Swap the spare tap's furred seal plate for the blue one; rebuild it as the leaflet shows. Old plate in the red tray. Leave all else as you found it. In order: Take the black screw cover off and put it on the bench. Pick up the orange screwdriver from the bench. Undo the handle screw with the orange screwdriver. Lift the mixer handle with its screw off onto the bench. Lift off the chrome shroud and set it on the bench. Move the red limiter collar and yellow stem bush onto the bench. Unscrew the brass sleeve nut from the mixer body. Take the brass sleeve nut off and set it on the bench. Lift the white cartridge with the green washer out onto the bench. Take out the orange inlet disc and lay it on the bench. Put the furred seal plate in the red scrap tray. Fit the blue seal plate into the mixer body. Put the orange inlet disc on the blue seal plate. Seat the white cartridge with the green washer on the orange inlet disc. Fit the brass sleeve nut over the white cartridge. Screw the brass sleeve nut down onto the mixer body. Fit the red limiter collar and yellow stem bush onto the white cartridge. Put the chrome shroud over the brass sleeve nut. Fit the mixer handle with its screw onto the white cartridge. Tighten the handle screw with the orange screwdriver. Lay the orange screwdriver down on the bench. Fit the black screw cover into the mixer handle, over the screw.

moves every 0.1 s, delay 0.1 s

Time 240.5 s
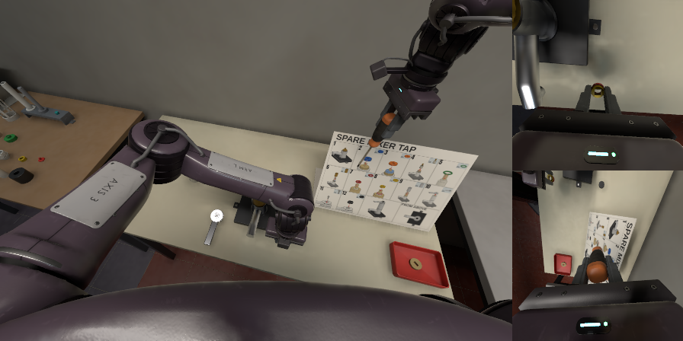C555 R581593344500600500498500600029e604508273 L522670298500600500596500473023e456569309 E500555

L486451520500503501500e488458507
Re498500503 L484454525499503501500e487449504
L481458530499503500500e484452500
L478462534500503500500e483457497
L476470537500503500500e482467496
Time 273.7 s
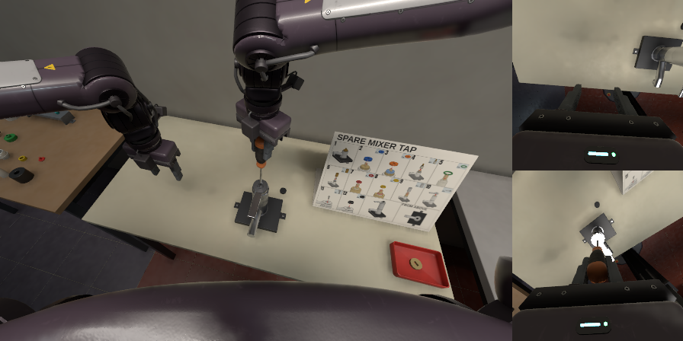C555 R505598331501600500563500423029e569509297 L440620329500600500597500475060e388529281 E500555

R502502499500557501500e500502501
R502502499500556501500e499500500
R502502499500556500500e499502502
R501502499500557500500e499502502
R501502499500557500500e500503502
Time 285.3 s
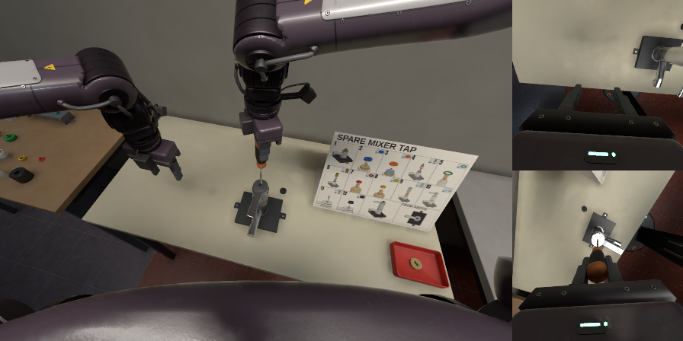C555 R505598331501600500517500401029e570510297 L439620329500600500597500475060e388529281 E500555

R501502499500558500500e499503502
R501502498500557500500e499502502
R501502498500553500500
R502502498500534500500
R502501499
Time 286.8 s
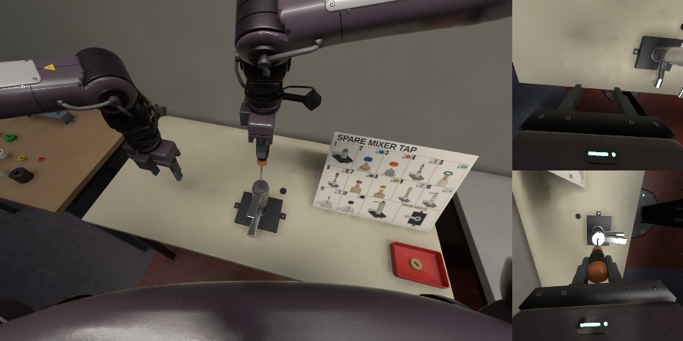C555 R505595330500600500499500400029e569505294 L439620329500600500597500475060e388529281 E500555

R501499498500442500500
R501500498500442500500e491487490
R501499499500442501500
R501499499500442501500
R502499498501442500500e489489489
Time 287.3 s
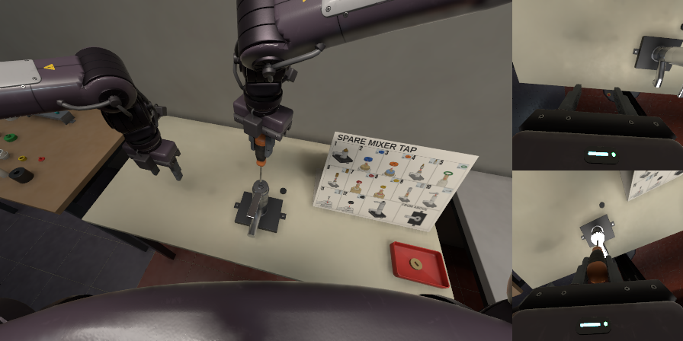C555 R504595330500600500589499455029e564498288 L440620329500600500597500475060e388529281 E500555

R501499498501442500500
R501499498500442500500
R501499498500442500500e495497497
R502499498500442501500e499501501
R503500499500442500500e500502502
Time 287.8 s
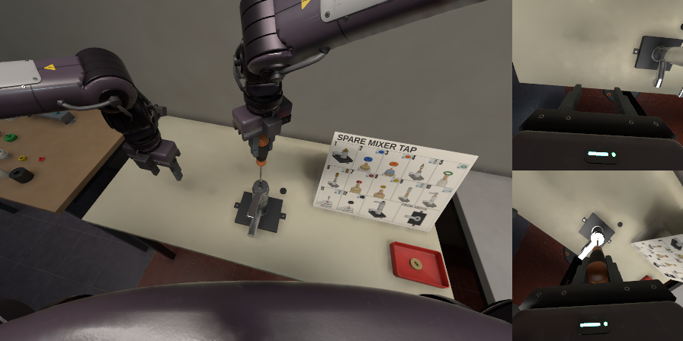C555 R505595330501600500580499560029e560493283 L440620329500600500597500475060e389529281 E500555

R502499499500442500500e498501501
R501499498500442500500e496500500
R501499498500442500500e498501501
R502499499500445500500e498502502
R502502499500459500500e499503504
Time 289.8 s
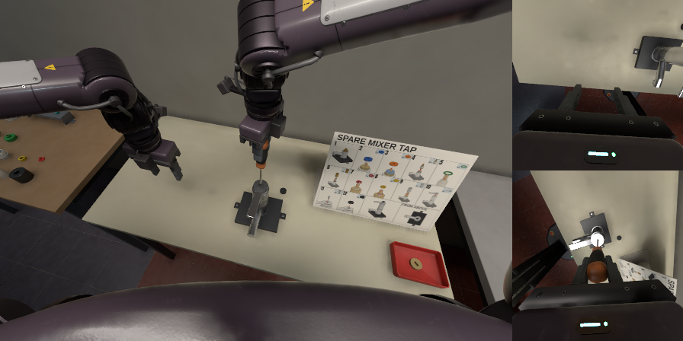C555 R505598330501600500556499583029e566501292 L439620329500600500597500475060e388529281 E500555

R501502499500558500500
R501502499500558500500e503513510
R501502499500557501500
R501502499500557501500e503511507
R501502499500558500500e499505503
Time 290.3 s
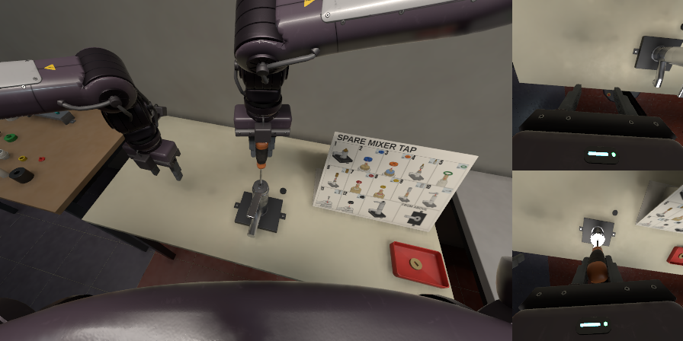C555 R505598330500600500599500490029e569508297 L440620329500600500597500475060e389529281 E500555

R501502499500558500500e499504503
R501502499500557500500e499502502
R501502499500557501500e500503502
R502502499500558501500e500502501
R502502499500558500500e499500500
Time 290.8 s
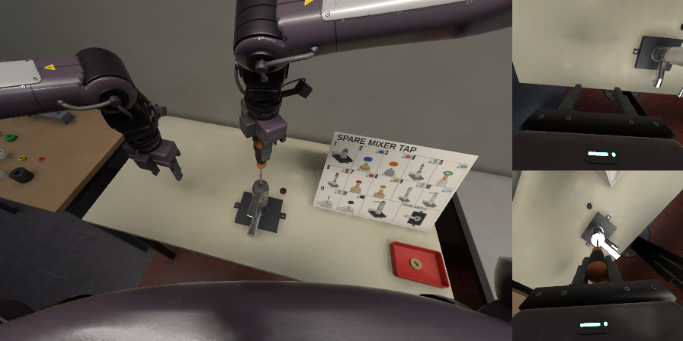C555 R505598331500600500538500407029e570510297 L439620329500600500597500475060e388529281 E500555

R501502499500558500500e499502502
R501502499500558500500e499502502
R502502499500557500500e500503502
R502502498500553500500
R502502498500534500500
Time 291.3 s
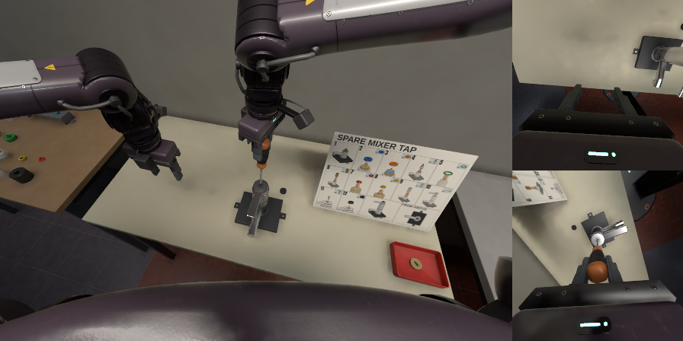C555 R505598331500600500436500423029e570510297 L440620329500600500597500475060e389529281 E500555

R502501499
R501495499500500500500
R501489498500495500500
R501490498501490500500
R501496498501483500500
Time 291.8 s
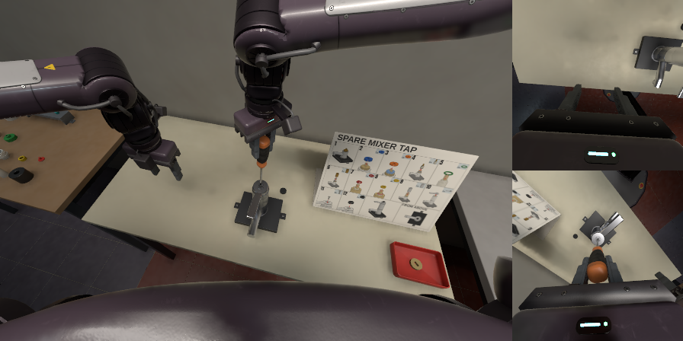C555 R505596330500600499418500442029e571510297 L439620329500600500597500475060e388529280 E500555

R501499499500466500500
R501499499500450500500
R501499499500444500500e494490494
R501499499500442500500
R501499499500442500500e492488491
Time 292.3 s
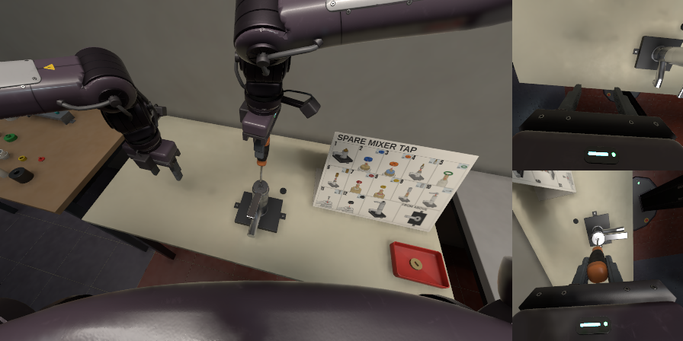C555 R505596330500600500477500403029e569506295 L439620329500600500597500475060e388529281 E500555

R501499498500442500500
R501499498500442500500e491488491
R500499498500442501500
R501499498500442501500e491488490
R502499499501442500500
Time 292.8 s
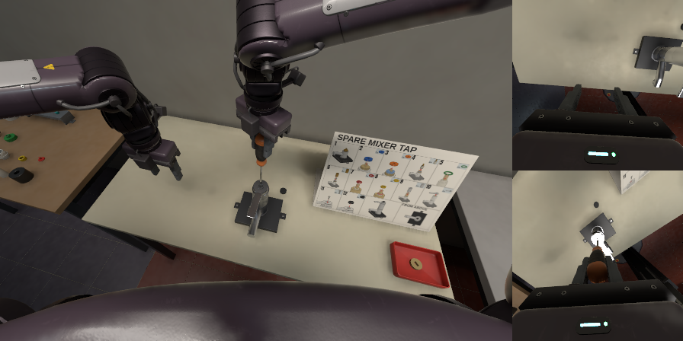C555 R505595330500600500577500436029e566500290 L440620329500600500597500475060e389529281 E500555

R501499498501442500500
R501499498500443500500e488490489
R501499498500442500500
R501499498500442500500e494496496
R502499499500442500500e499501502
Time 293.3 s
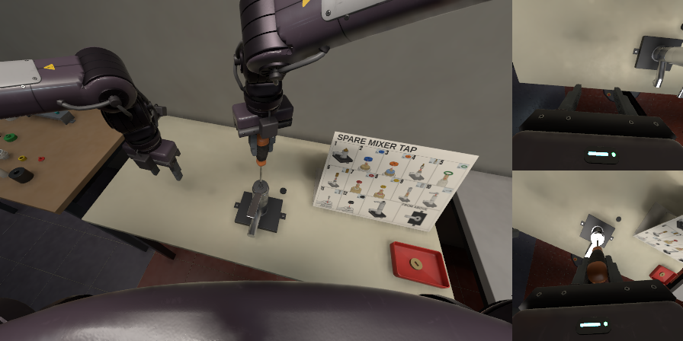C555 R505595330501600500591499541029e560493283 L440620329500600500597500475060e389529281 E500555

R502500499500442501500e500502503
R502500499500442501500e497500500
R502499498500442500500e496500500
R502499498500442500500e497501501
R501499498500445500500e499503503
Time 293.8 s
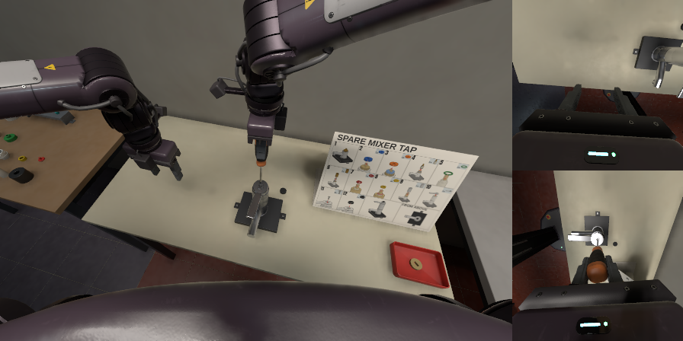C555 R505596330500600500504500600029e560492282 L440620329500600500597500475060e388529281 E500555

R501502499500459500500e500505506
R501505499500475500500e501506509
R502507499500488500500e500506508
R501507498
R501504498
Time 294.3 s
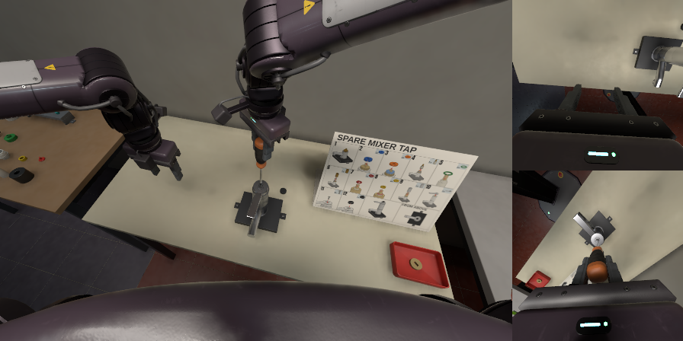C555 R505598330500600500442500581029e561494284 L440620329500600500597500475060e389529281 E500555

R501502497
hold
hold
R501502499499524500500
R501502499500548500500
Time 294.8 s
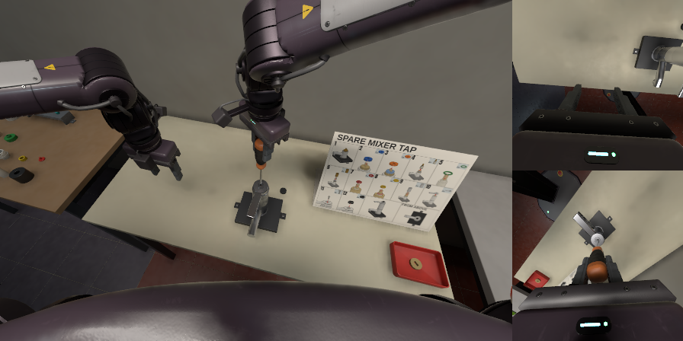C555 R505598330500600501442500581029e561494285 L440620329500600500597500475060e389529281 E500555

R501502499500557500500
R502502499500558501500
R502502499500557501500
R501502499500557500500
R501502498500558500500e503513511
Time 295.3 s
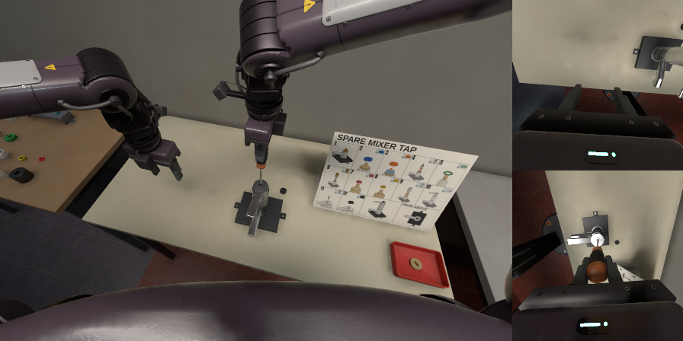C555 R505598330500600500537500593029e566501291 L440620329500600500597500475060e389529281 E500555

R501502499500558500500
R501502499500557500500
R501502499500558500500
R502502499500558501500e504514509
R501502499500558501500e501507504
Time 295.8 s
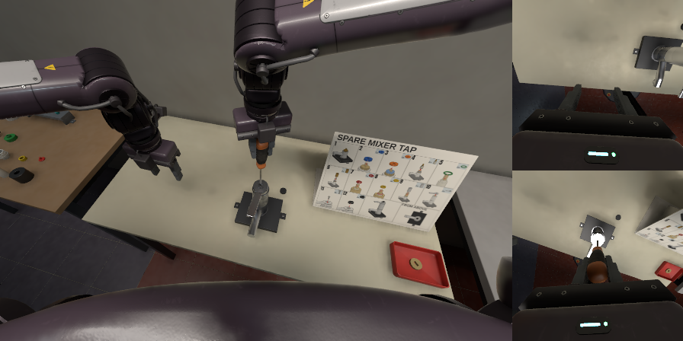C555 R505598330501600500599499511029e569508297 L440620329500600500597500475060e389529281 E500555

R501502499500558500500e499504503
R501502499500557500500e499503502
R501502499500557500500e500503502
R502502499500558500500e499500501
R502502499500558500500e500502502
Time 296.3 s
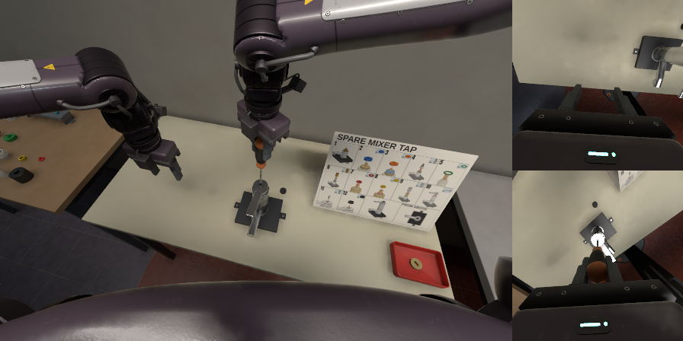C555 R505598331500600500557500418029e570510297 L439620329500600500597500475060e388529281 E500555

R502502498500557500500e500502501
R502502499500558500500e500504502
R502502499500558500500e499501501
R501502498500557500500e500503502
R501502498500553500500
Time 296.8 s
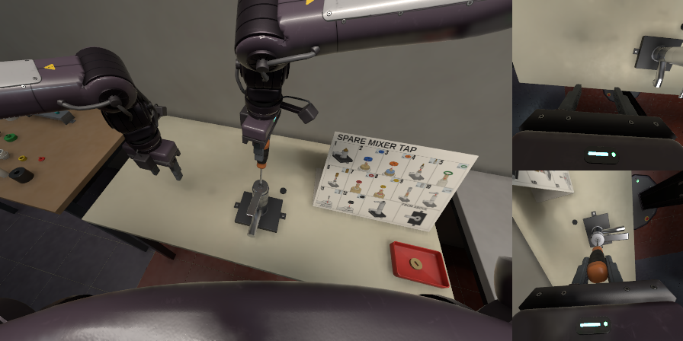C555 R505598331500600500453500412029e570510297 L439620329500600500597500475060e388529281 E500555

R502502499500534500500
R502501499
R502495498500500500500
R501489498500495500500
R501490499500490501500
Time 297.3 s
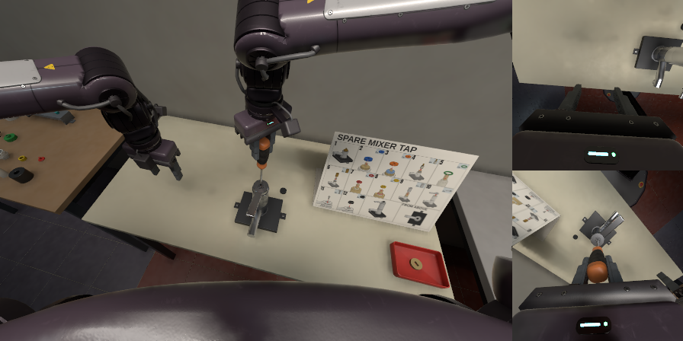C555 R505598330500600500417500444029e571511298 L439620329500600500597500475060e388529281 E500555

R501496498500483500500
R501499498501467500500
R501499499501451500500
R501499499500444500500
R501499499500442500500e492488493
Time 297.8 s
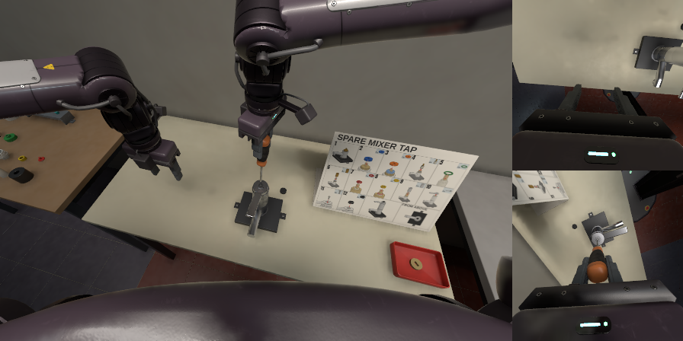C555 R505596330500600500456500410029e570508296 L439620329500600500597500475060e388529281 E500555

R501499499500442500500
R501499499500442500500e491487491
R501499498500442500500
R501499498500442500500
R501499498500442501500e491488490
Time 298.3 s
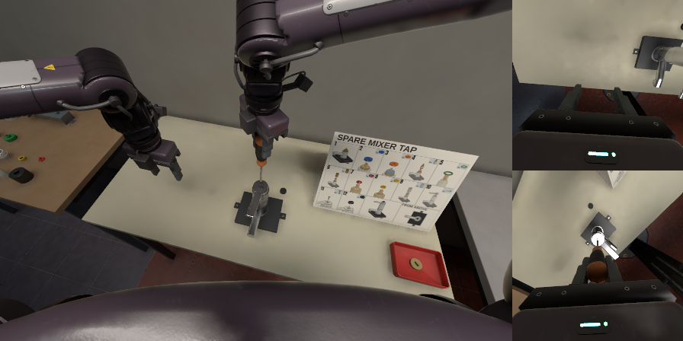C555 R505596330501600500561499421029e567501291 L439620329500600500597500475060e388529281 E500555

R501499498500442501500
R501499499501442500500
R501500498501442500500
R501499498500442500500e487489488
R502499499500442500500e491493492
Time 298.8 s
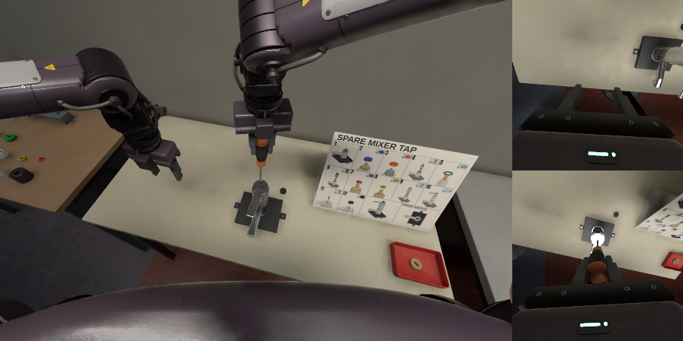C555 R504596330500600500598499520029e562495285 L440620329500600500597500475060e388529281 E500555

R502499499500442500500e496499498
R502499498500442501500e498500500
R502499499500442500500e498500501
R502499499500442500500e499502503
R501500498500442500500e498502502
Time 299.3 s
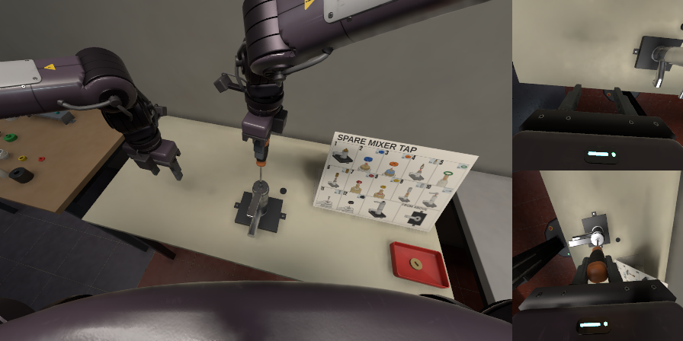C555 R505596330500600500526500597029e560492282 L440620329500600500597500475060e389529281 E500555

R501500498500445500500e499503503
R501502498500459500500
R502504498500475500500
R502507498500488500500
R501507498
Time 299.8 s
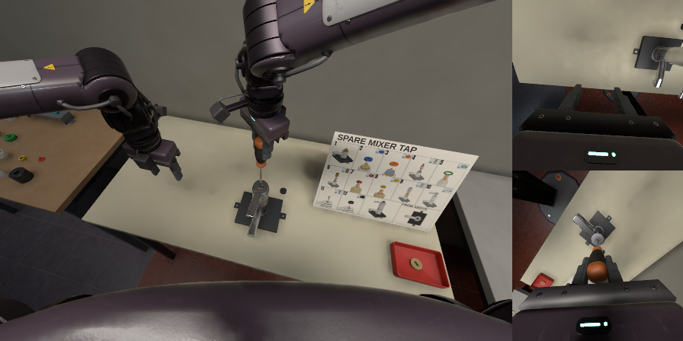C555 R505597330500600500444500583029e560492282 L440620329500600500597500475060e388529281 E500555

R501504499
R501502498
hold
hold
hold
hold
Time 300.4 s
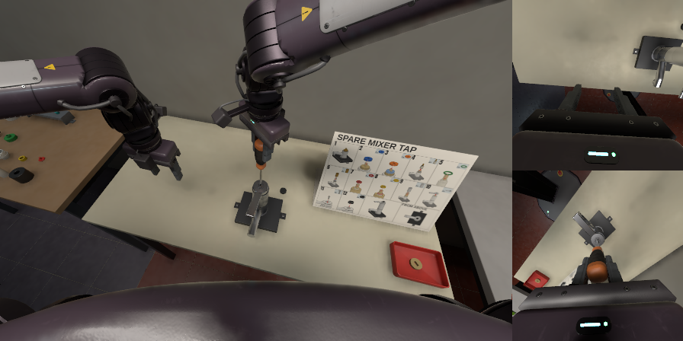C555 R505598330500600501442500581029e559493283 L440620329500600500597500475060e389529281 E500555

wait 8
R501502499499523500500
R501502499500545500500
R501502499500553500500
R502502499500554501500
R501502498500554501500
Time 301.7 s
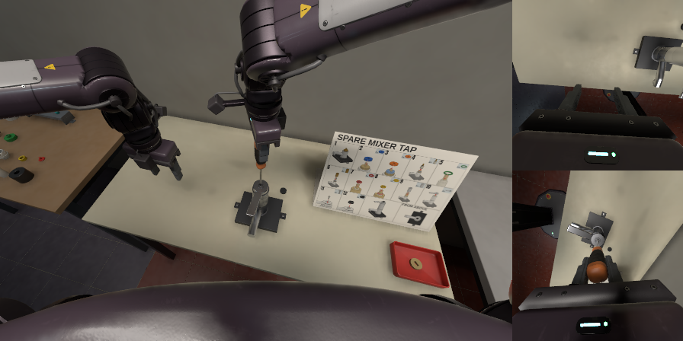C555 R505598330501600500491500600029e562496287 L440620329500600500597500475060e389529281 E500555

R501502498500554500500
R501502499500553500500
R501502499500554501500
R501502499500554501500e505513511
R501502499500554500500
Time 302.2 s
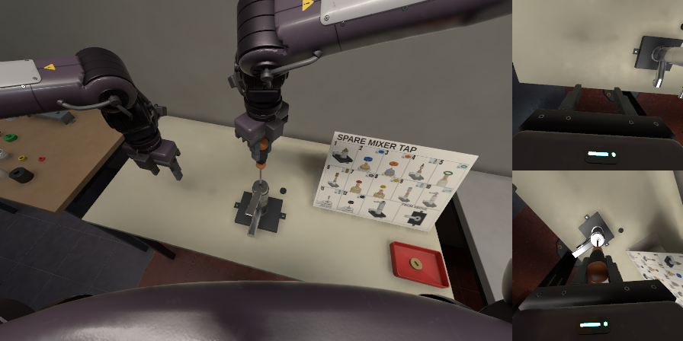C555 R505598330500600500579499561029e567503293 L440620329500600500597500475060e389529281 E500555

R501502499500554500500
R501502499500554501500
R502502499500555501500e505514508
R502502499500552501500e502508505
R501502499500533501500
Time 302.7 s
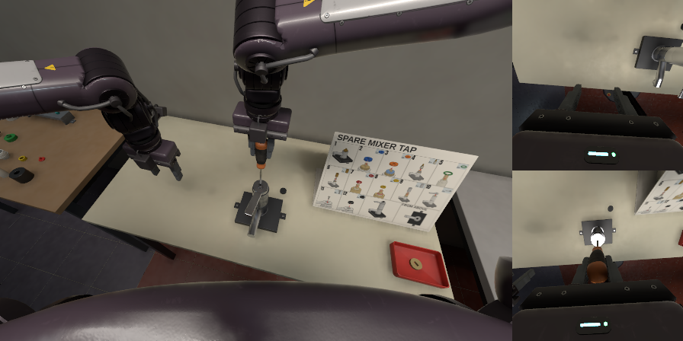C555 R505598330501600500594499467029e569509297 L439620329500600500597500475060e388529281 E500555

R501502499500513500500
hold
hold
R502502498500498501500 L504495499500491500500
R502501498500495501500 L508490499500481500496
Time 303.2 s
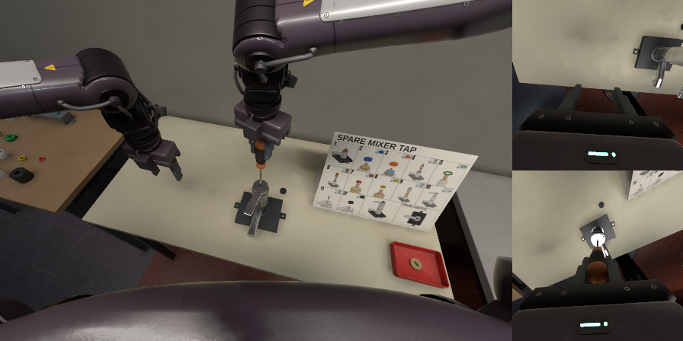C555 R504599331501600500582499442029e569510298 L439621329500600500597500475060e388529281 E500555

R501495499500495500500 L514487498500470500500e508493506
R501489499500494500500 L519485498500460500500e512486507
R501488499500489501500 L522484498500456500500e515484509
R502492498500481500500 L524485497500455500500e517484509
R502494497500470500500 L525486497500455500500e516488510
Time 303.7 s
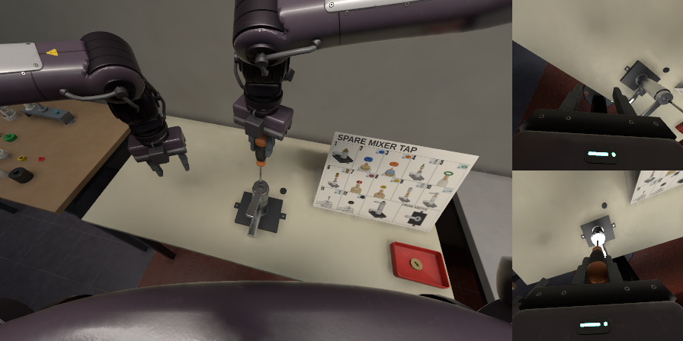C555 R505596330500600500589500454029e570508296 L447614329500600500594500535056e393524283 E500555

R502493498500462500500 L525487497499456498500e515489508
R502493499500467500500 L525489496493459491500e503498502
R501495499500476501500 L525490496489464481500e486514494
R500497498500487500500 L525490497489466474500e470530485
L525490498492468470500
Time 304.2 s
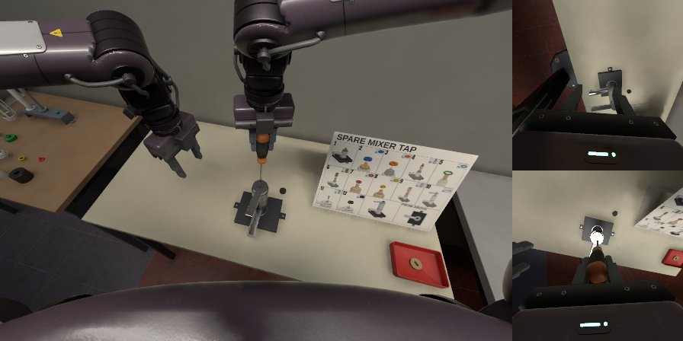C555 R505592330500600499600500510029e568503292 L460607328515599494541499591056e394522284 E500555

L524489500496469468500
L525487501498471466500
L530485500500481461500
L533483499504493457500
L532483500506498457500
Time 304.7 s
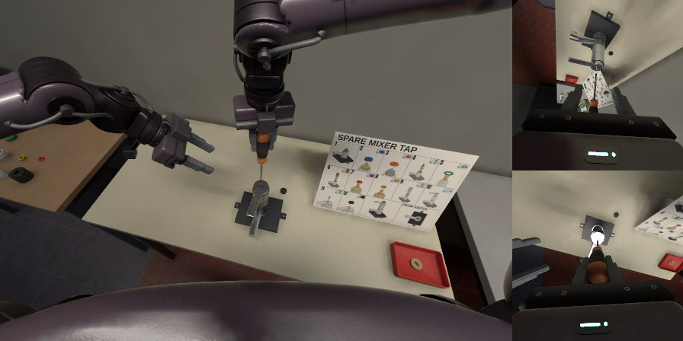C555 R505592330501600500599499513029e569503292 L476601328571570507489501599056e376544265 E500555

L529484500506499459500e497521495
L525490500505499466500e504517510
L525496500504499474500
L528500501503500485500
L532501502
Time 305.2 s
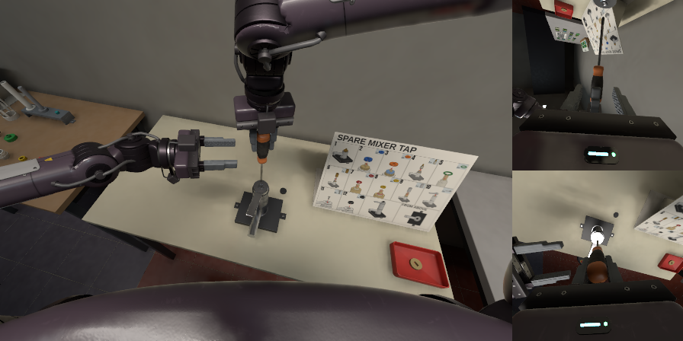C555 R505593330501600500599500513029e569503292 L491595328599510512488501599056e375556264 E500555

L532501502501499499500
L528501502
L520500501
L513500500500500500460
L507500499500500500460
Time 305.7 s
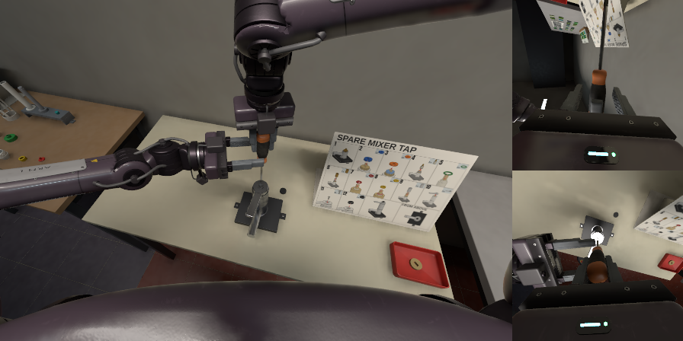C555 R505593330500600500599500513029e568503292 L505595330599505512487500599056e381560276 E500555

L503500499500500500460
hold
L501499498500500500460
L502499498500500500490e502497504
L501499498500500500490
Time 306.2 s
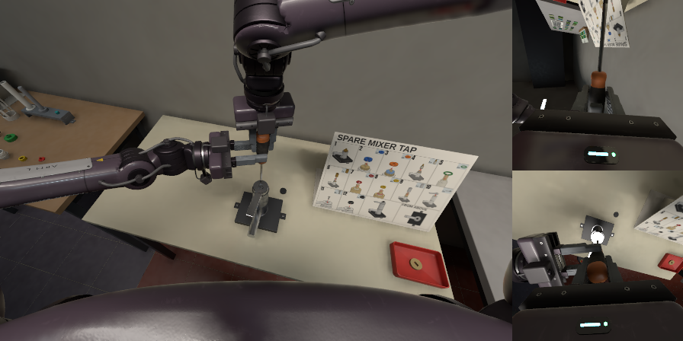C555 R505592330501600499599500513029e568503292 L507596330599504513487501599031e382561277 E500555

L501499498500500500490
hold
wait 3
R501500500501500501527
hold
hold
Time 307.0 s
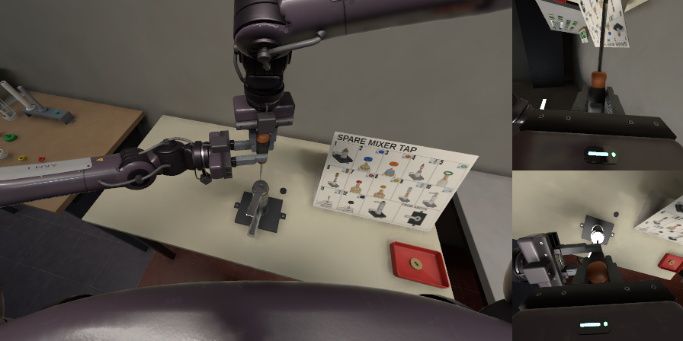C555 R505592330500600499599500513029e569503292 L507595330599505513487501599031e382559277 E500555

R502499499
hold
hold
hold
hold
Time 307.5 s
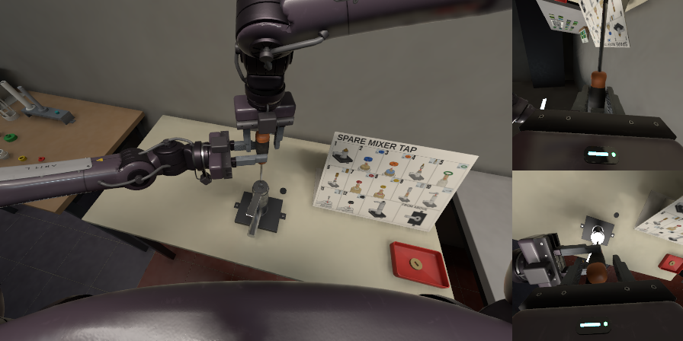C555 R505592330500600500599500513056e569503292 L507595330599504513487501599031e382559277 E500555

R501496499
R501488499
R501481498
R501476498e495489490
R501473498
R501472498
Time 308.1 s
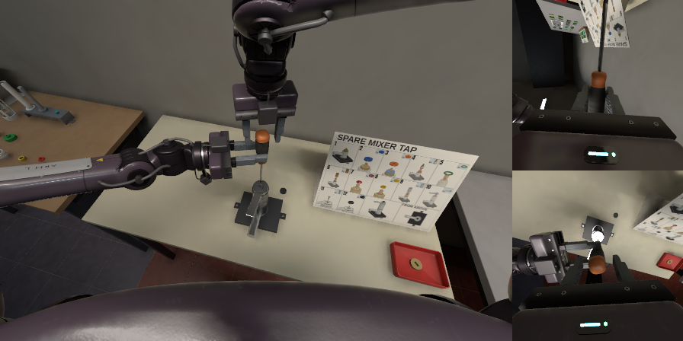C555 R505585330500600500599500513056e568499289 L507595330599504513487501599031e382559277 E500555

R502468499500501500500
R502461500500502500500e487481480
R503455501500503500487e482477474 L500498501
R505450502500503500500e479480474 L495495504
R510457506500504500500e479485479 L489500509500500505500
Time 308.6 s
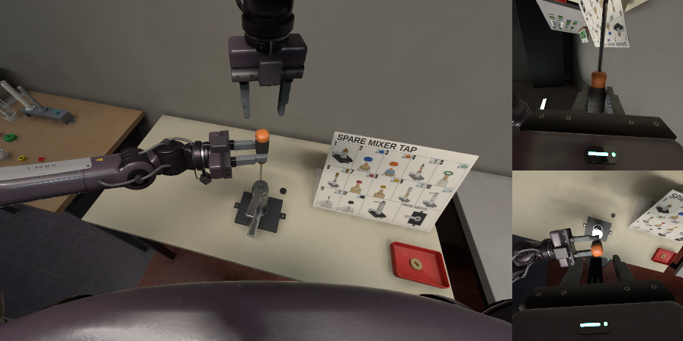C555 R505565331500600500599500510056e564490278 L507595330599504513487501599031e382559277 E500555

R519482514500504500500e489494492 L483518515499500516500
R524509520500504500500e502504508 L480535519496500528500
R523533519500504500500 L480543519494500538500
R520547515500503500500 L480543516495502543500
R517551511500503500500 L478541513496506544500e535461537
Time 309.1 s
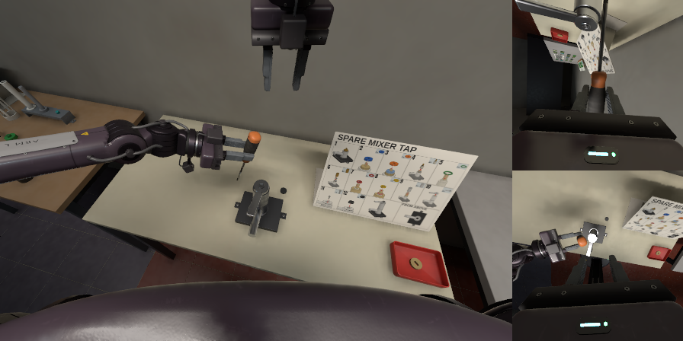C555 R514561339500600500600500503043e564489277 L498608339590542511487501599031e384550280 E500555

R514550508500504500500 L477537510498512543500e549459543
R511550507501504500500 L478532507501521539500e560463542
R510551507501504500500 L480529506504528535500
R510552507500504500500 L481526508507531532500e567482531
R510552506500504500500 L482526510510533529500e558498525
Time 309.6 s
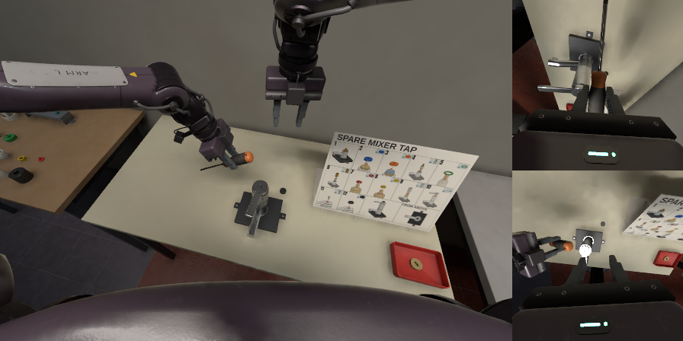C555 R521590344500600499600500496043e571500289 L485628345538592494518499598031e409531299 E500555

R509552505501503500500e507532523 L482529511511537523500e542512519
R508551505501503500500e509539524 L483531511509540515500e526521513
R506551505501504500500e506541522 L484533512505543506500e511528509
R505552504501504500500e503540519 L484535513502545501500e504532507
R505553504500503500500e500538517 L483536512501545500500e503533505
